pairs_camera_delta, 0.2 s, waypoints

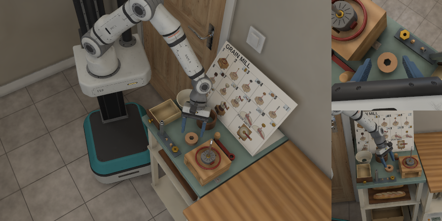R 114 91 1360, -13 88 45, -97 -21 15, 70. Base. Camera 1224, 0 -58 -81

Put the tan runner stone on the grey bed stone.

position x=+0 y=+18 z=+25 | base forward=+0 left=+0 turn_left=+0.0
